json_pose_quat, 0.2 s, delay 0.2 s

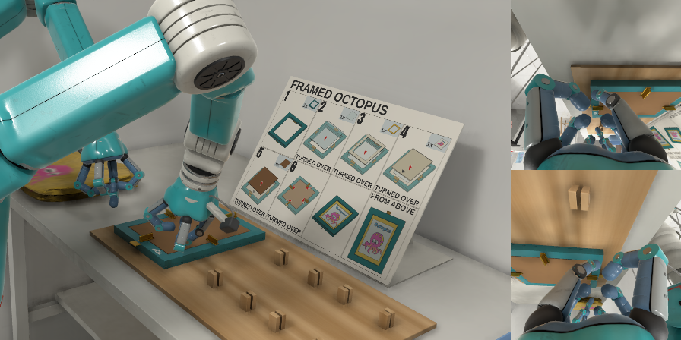R 408 -127 822, -7 32 -94, -85 47 23, 6, tips 0 0 123, 20 0 91, 0 20 91, -19 0 91. L 369 77 822, 6 -34 -94, 58 77 -24, 6, tips 0 0 123, 19 0 91, 0 -20 91, -19 0 91. Base. Camera -22 -1038 1300, 50 80 -33, 86 -51 7
{"right": {"position": [0.408, -0.127, 0.822], "rotation": [0.049, -0.489, 0.856, 0.161], "gripper": 0.006, "thumb": [0.000, 0.000, 0.123], "index": [0.020, 0.000, 0.091], "middle": [0.000, 0.020, 0.091], "ring": [-0.019, 0.000, 0.091]}, "left": {"position": [0.369, 0.077, 0.822], "rotation": [0.084, 0.298, 0.938, -0.155], "gripper": 0.006, "thumb": [0.000, 0.000, 0.123], "index": [0.019, 0.000, 0.091], "middle": [0.000, -0.020, 0.091], "ring": [-0.019, 0.000, 0.091]}, "base": [0.000, 0.000, 0.000]}

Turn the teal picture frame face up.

{"right": {"position": [0.403, -0.130, 0.823], "rotation": [0.052, -0.449, 0.876, 0.167], "index": [0.019, 0.000, 0.091], "middle": [0.000, 0.020, 0.092]}, "left": {"ring": [-0.019, 0.000, 0.092]}}
